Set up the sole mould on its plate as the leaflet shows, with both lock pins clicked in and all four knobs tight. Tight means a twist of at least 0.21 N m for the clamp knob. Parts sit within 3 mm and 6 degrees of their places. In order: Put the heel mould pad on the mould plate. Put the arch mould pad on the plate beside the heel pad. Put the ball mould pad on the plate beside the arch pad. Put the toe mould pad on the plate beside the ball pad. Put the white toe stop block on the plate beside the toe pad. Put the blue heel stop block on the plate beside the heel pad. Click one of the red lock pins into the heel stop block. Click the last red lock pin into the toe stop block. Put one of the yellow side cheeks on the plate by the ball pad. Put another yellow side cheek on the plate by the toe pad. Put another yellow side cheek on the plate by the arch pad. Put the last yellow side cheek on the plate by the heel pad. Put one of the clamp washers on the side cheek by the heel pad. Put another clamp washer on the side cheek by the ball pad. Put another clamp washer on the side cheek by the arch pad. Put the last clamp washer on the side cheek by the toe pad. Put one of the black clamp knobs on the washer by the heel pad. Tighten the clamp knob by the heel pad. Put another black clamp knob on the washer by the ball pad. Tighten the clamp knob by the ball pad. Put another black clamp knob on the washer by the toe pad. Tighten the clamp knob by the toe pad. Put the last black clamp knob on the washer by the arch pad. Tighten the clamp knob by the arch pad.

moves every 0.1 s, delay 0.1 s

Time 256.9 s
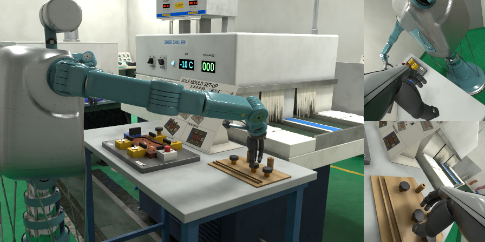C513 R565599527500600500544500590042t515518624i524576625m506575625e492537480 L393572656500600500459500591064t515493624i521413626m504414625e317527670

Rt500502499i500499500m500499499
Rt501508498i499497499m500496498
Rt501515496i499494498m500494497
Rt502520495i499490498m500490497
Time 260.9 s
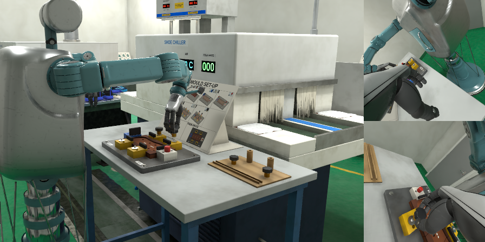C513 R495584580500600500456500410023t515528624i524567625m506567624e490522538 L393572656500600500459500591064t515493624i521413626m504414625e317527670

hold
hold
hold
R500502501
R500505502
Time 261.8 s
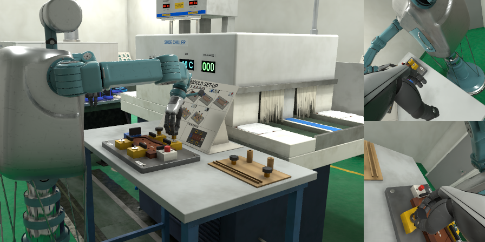C513 R495587580500600500456500410023t515528624i524567625m506567624e490523539 L393572656500600500459500591064t515493624i521413626m504414625e317527670

R500504499
R500503500
R500502500
hold
hold
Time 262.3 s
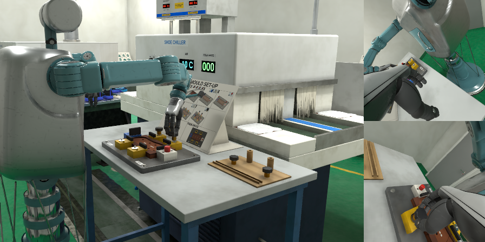C513 R495588580500600500456500410023t515528624i524567625m506566624e490524539 L393572656500600500459500591064t515493624i521413626m504414625e317527670

R500502500501524500500
R500502500501549500500e507505482
R501502500500561500500
R501502500500562501500e513505464
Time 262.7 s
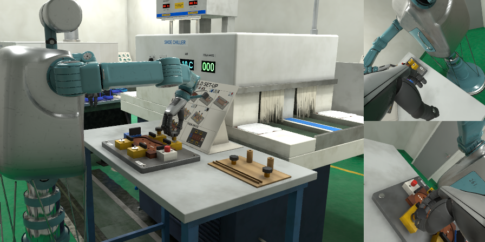C513 R495588580501600500415501447023t515528624i524567625m506566624e492526533 L393572656500600500459500591064t515493624i521413626m504414625e317527670

R501502500500562501500
R501502499501562500500e511497443
R501502499501562500500t503517495i498492498
R501502499500562500500e502492441
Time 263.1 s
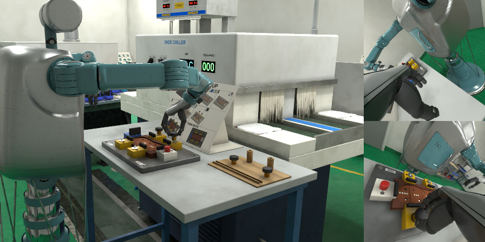C513 R495588580501600500406501533023t515528624i524567625m506566624e497525511 L393571656500600500459500591064t515493624i521413626m504414625e317527670

R501501499500561501500
R500501499501559501500e494483452
R500501499502549500500
R500501500501538500500
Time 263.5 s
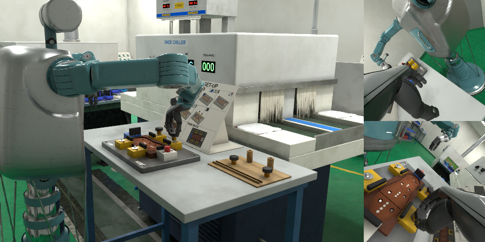C513 R495588580501600500459501591023t516528624i524567625m506566624e496518492 L393572656500600500459500591064t515493624i521413626m504414625e317527670

R500501500500532500500e495475493
R500501500500530500500
R500501499501528500500e495477502
R499501499501527501500e498494498
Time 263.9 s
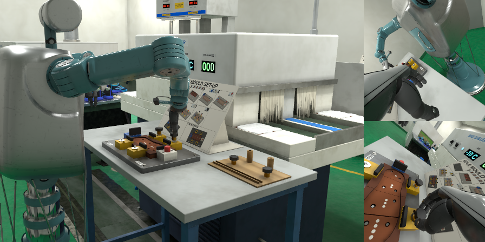C513 R495588580501600500502500600023t516528624i524567625m506566624e494508491 L393572656500600500459500591064t515493624i521413626m504414625e317527670

R499502500500527501500e502512494
R499501500500527500500e504522494 Le500500501
R499501500500531500500e505530496
R500502500499544500500e507531510
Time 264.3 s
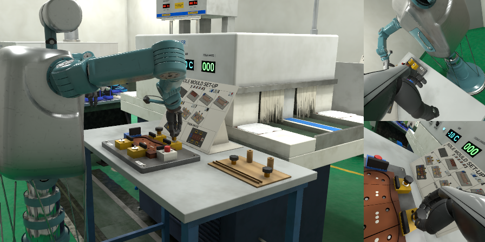C513 R495588580500600500542500591023t515528624i523567625m506566624e495516489 L393572656500600500459500591064t515493624i521413626m504414625e317527670

R500501500500556500500t502511497i499495499m500495499
R499501500500561500500t500503500i500499500m500499500
R499501500500554500500t500499500i500501500m500501500e504506551
R500501500499532499500t500499500i500501500m500501500
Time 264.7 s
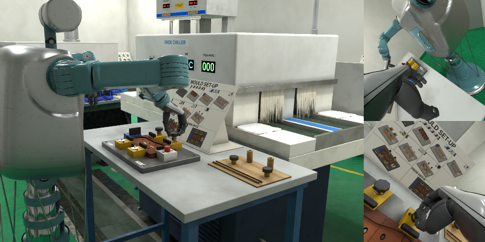C513 R495588580499600501594500534025t514527624i524568625m506567625e497522504 L393572656500600500459500591064t515493624i521413626m504414625e317527670

R500501500499512499500t501499500i500502500m500502500
Rt501498500i500503500m500503500
Rt501496500i500504500m500504500
Ri500502500
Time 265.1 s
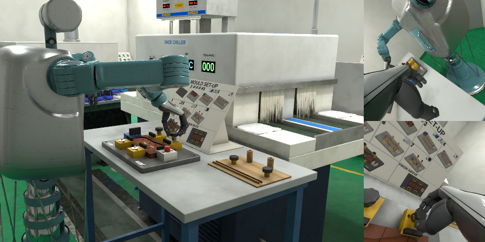C513 R495588580500600500597500523031t515524624i524571625m506570625e497522508 L393572656500600500459500591064t515493624i521413626m504414625e317527670

R499500500500499500500t500497500i500501500
R500500499500485500500t500498500i500501500m500502500
R501500499500463501500t500498500
R501500499500450501500i500502500e495496454
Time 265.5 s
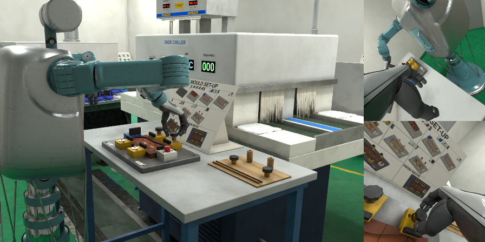C513 R495588580500600500589500546036t515521624i524572625m506573625e497522501 L393572656500600500459500591064t515493624i521413626m504414625e317527670

R500500499500446500500
R500500500500449500500e493489470
R501500500501457500500
R502499500501463501500
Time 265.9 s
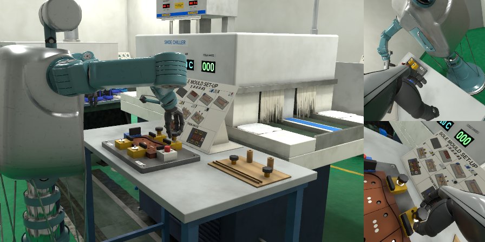C513 R495588579500600499536501593038t515520624i524574625m506573625e495518488 L393572656500600500459500591064t515493624i521413626m504414625e317526670

R501500500501466501500
R501499501501467500500
R501499501500467500500e502502505
R501500501500466500500
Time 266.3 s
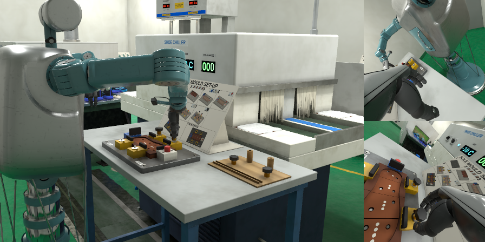C513 R495588579500600499488501599038t515520624i524574625m506573625e495518488 L393572656500600500459500591064t515493624i521413626m504414625e317526670

R501500501500461500500
R500500501500455500500
R499500501500449500500e506516535
R499500501500445500500
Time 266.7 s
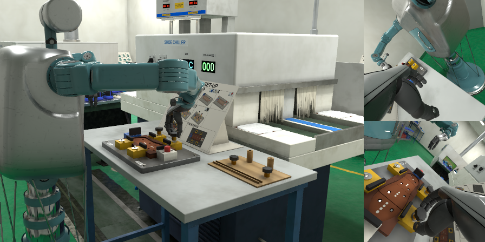C513 R496588580500600499432501573038t515520624i524574625m506573625e497525498 L393571656500600500459500591064t515493624i521413626m504414625e317527670

R499500501500444500500e502507552
R499500501500443500500
R500500501500443500500
R500501501499443499500e490499553
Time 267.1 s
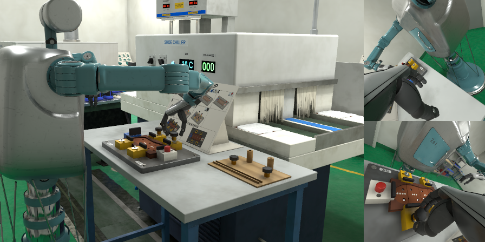C513 R495588580499600501400499499038t515520624i524574625m506573625e496529520 L393572656500600500459500591064t515493624i521413626m504414625e317527670

R499501500499443498500
R500500500499443498500
R500500500499443499500t500505500i500495500m500495500e488493530
R500500500499443498500i500490500m500491500e490485522
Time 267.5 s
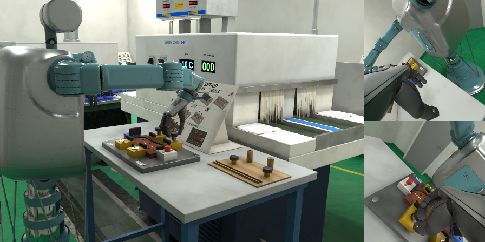C513 R495588580498600501433499426037t515521624i524573625m506573625e491527536 L393572656500600500459500591064t515493624i521413626m504414625e317527670

R500499500500454498500m500496500e493480514
R500499500500473499500t500503500i500496500m500496500
Rt500503501i500501500m500497501
R502501500500501499500
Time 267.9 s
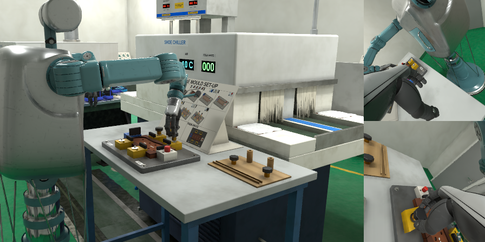C513 R494588580499600500472500404027t515525624i524568626m506566625e489522539 L393572656500600500459500591064t515493624i521413626m504414625e317527670

R501501500500517499500t500503499i499496499m500500499
R501501500500539500500t501510497i499492498m500496497
R502501500500554500500t502517494i499489497m499492496e507508485
R502500500500558500500t503515496i499490498
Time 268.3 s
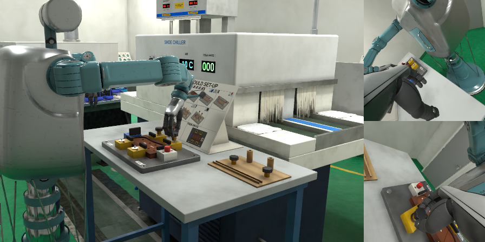C513 R495588580500600500430500428024t514528624i524567625m506566624e491525536 L393572656500600500459500591064t515493624i521413626m504414625e317527670

R501500500500559500500t504516495
R501500499500559501500i498490497
R502500499501559500500i498490497e512500449
R501500499501559500500
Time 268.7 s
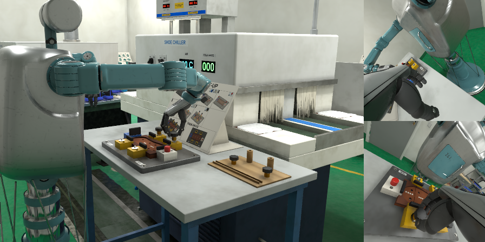C513 R495588580501600500400501505023t514528624i524567625m506565624e496527519 L393572656500600500459500591064t515493624i521413626m504414625e317527670

R501499498501560500500e504492441
R501499498500560500500
R500499498501555500500
R500499498501548500500e494484464
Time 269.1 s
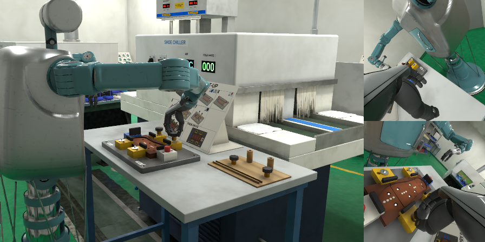C513 R496588580501600499438501579023t515528624i524567625m506565624e497523497 L393572656500600500459500591064t515493624i521413626m504414625e317527670

R500499499501543500500
R499499499501538500500e494474487
R499499499501532500500
R499499499500529500500e496480498
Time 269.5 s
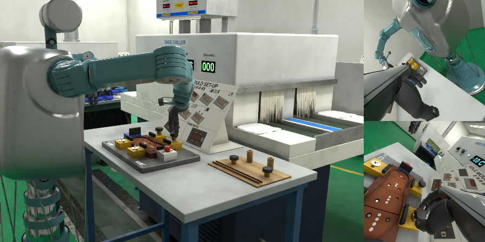C513 R496588580500600500490500599023t515528624i524567625m506565624e495513490 L393572656500600500459500591064t515493624i521413626m504414625e317527670

R498499499500528500500e499497496
R498500499500531500500e501514493 Le500500499
R498500499500537500500e503528496
R498499500500542500500e505535502
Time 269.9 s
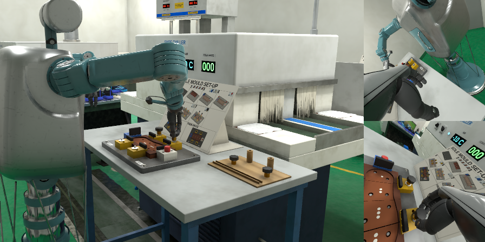C513 R495588580500600499535501594023t514528623i524567625m505565624e495517488 L393572656500600500459500591064t515493624i521413626m504414625e317527670

R499499500500548500500
R499499500500554500500t503514496i499490498
R498499501500558499500t501506499i499496499m500497499
R498499501500559499500t499500500i500501500m500501500
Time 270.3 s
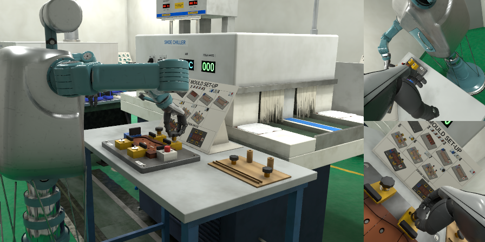C513 R495588579499600500590501544023t514527624i524567625m506565624e497525500 L393571656500600500459500591064t515493624i521413626m504414625e317527670

R498499501499542499500t500499500
R499499500499519499500t501499500i500502500m500502500
Rt501498500i500503500m500502500
Rt501497500i500504500m500504500
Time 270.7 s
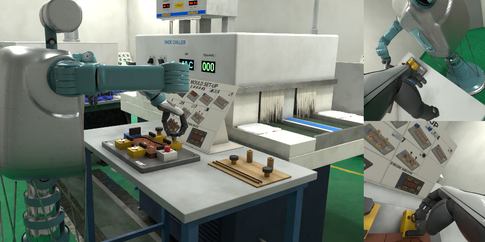C513 R495588580500600501600499507028t514525624i524569625m506567625e497527511 L393572656500600500459500591064t515493624i521413626m504414625e317527670

Rt501495500i500504500m500506500
Ri500503500
Rm501503500
R500500500500487501500e500495489
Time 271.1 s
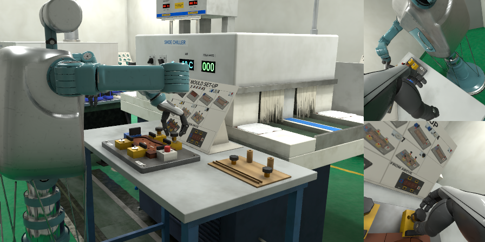C513 R495588580500600500600500507037t514521624i524573625m506573625e497527511 L393572656500600500459500591064t515493624i521413626m504414625e317527670

R500501500500464501500
R501500499500448500500
R501500498500442500500e494494447
R501499500501444500500
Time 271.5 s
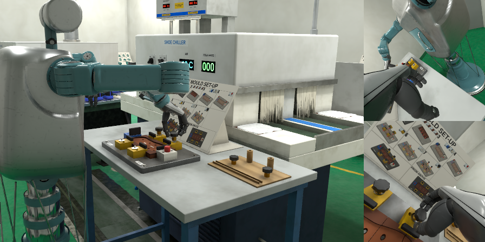C513 R495589579500600499575501566038t514520624i524574625m507573625e497525494 L393572656500600500459500591064t515493624i521413626m504414625e317527670

R501499501501451500500e493489472
R501500500501457500500
R501499500501461500500
R501499500500463501500
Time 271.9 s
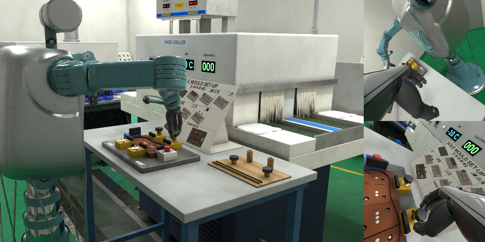C513 R495588579500600499519501598038t514520624i524574625m507573625e495521486 L393572656500600500459500591064t515493624i521413626m504414625e317527670

R502500501500464500500
R501500502501462500500e503517508
R500500501501459500500e504530513
R500500500500456500500
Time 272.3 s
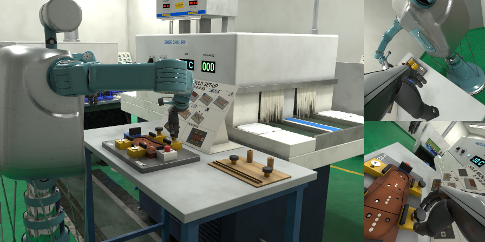C513 R496588580500600500464500593038t514520624i524574625m507573625e496527489 L393572656500600500459500591064t515493624i521413626m504414625e317527670

R500500500500450500500
R499500502500445500500
R499500502500442500500
R499501501500441499500
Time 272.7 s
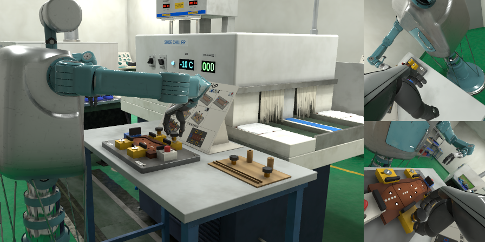C513 R495588580500600501409499542038t514520624i524574625m507573625e497534507 L393572656500600500459500591064t515493624i521413626m504414625e317527670

R499501500499440499500e495494559
R500500500499440499500
R500499501499441498500e489490551
R499500501499441498500t501501501i500499500e487485540
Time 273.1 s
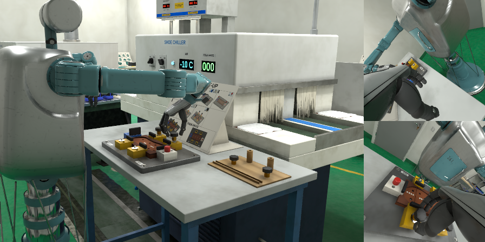C513 R495588580499600501409499458038t514520624i524574625m507573625e494532529 L393572656500600500459500591064t515493624i521413626m504414625e317527670

R500499500499441498500t501505501i500495500m500494501e488477533
R501499499499441498500m500491500
R501500499499456499500t500506500i500495500m500496500
R500500500500476499500t500506500i500495500m500495500
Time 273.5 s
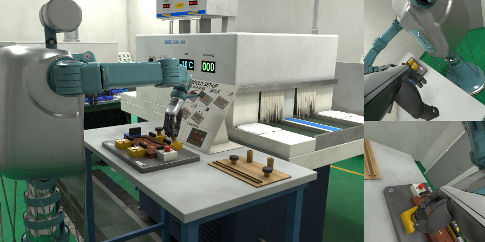C513 R494588580499600500465500406028t515525625i524569625m507567625e490525538 L393572656500600500459500591064t515493624i521413626m504414625e317527670

R501500500500493499500t500502499i500499500m500499500
R501500500500503500500t500507498i499497499m500496499
R501500500500522500500t501515496i499493498m500493497
R501500500500543500500t502518494i499491497m499491496e504507492
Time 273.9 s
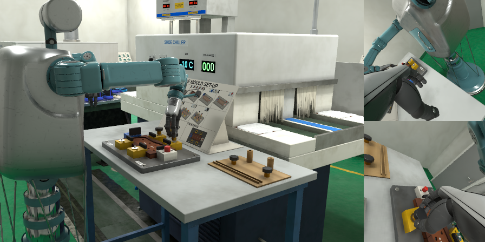C513 R495588580500600500460500408024t515527624i524568625m507566625e490526538 L393572656500600500459500591064t515493624i521413626m504414625e317527670

R501500500500555500500t502512497i499494499m499494498
R501500500500559500500t502514496i499493498m499492497e510505473
R501500499500559500500t503516496i499491498m500491497
R501500499500559500500t503518495
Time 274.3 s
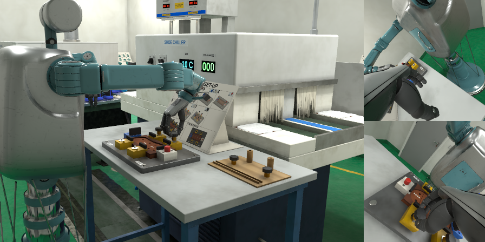C513 R495588580501600500405501467023t514528624i524567625m506565625e494529528 L393572656500600500459500591064t515493624i521413626m504414625e317527670

R501500499500560500500m500491497e511499447
R501500499501560500500i498491498
R501500498501559500500e502494440
R501500498501559501500
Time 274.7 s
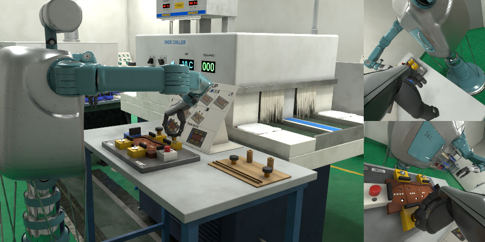C513 R495588580501600499414501551023t515528624i524567625m506565625e497528505 L393571656500600500459500591064t515493624i521413626m504414625e317527670

R500500499501555501500e495487454
R500500499501548500500
R500500499501543500500
R499500499501539500500
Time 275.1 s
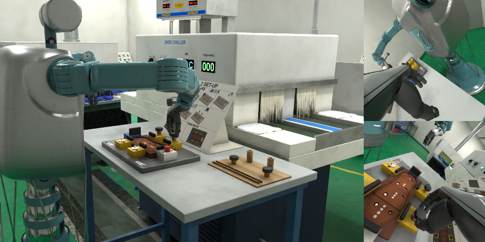C513 R496588580500600499470501595023t515528624i524567625m506565625e496522490 L393572656500600500459500591064t515493624i521413626m504414625e317527670

R499500499500535500500
R498500499500532500500e498491496
R498501499500534500500e500508495 Le500501500
R498501500500538500500e502526496
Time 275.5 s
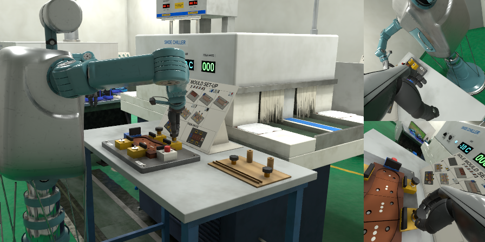C513 R495588580500600499519501598023t514528624i524567625m506565625e495519487 L393572656500600500459500591064t515493624i521413626m504414625e317528670

R499500500500543500500e503533505
R499500500500548500500
R499500500500554500500t503517495
R499500500500558500500t501508498i499495499m500496499
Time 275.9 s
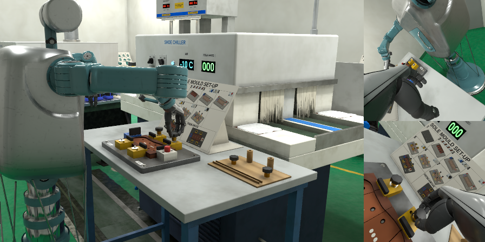C513 R495588579499600500577501564023t515528624i524567625m506565625e497529494 L393572656500600500459500591064t515493624i521413626m504414625e317527670

R499500501500559500500t499500500i500501500m500501500e504509557
R499500501499545499500t500499500
R499500500499522499500t501499500i500502500m500502500
Rt502499500i500503500m500502500
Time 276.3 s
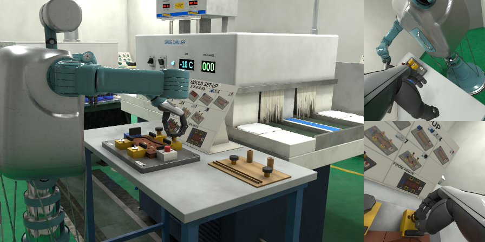C513 R495588580500600501600500508027t513526624i524568625m506567625e497531510 L393572656500600500459500591064t515493624i521413626m504414625e317527670

Rt501498500i500504500m500503500
Rt501494500i500505500m500506500
hold
Rt501496500i500502500
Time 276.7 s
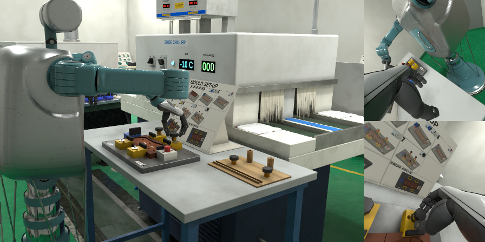C513 R495588580500600500600500507036t515521624i524573625m506572625e497532510 L393572656500600500459500591064t515493624i521413626m504414625e317527670

R500500500500491500500
R500500500500468500500e500493470
R501500499500448500500
R501500498500440500500
